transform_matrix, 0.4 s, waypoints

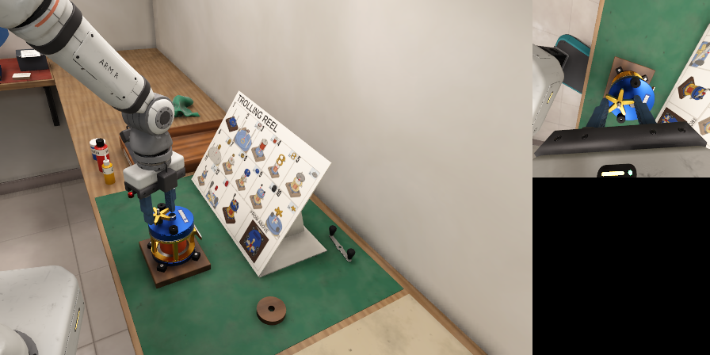R 326 268 945, 0 0 -100, 77 64 0, 45. Base. Camera 365 -365 1450, 23 80 -55, 97 -23 7
matrix: -0.636 0.772 0.000 0.326 0.772 0.636 0.000 0.268 0.000 0.000 -1.000 0.945; gripper: 0.045
base: 0.000 0.000 0.000

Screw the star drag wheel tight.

matrix: 0.220 0.975 -0.001 0.327 0.975 -0.220 0.000 0.265 0.000 -0.001 -1.000 0.945; gripper: 0.035
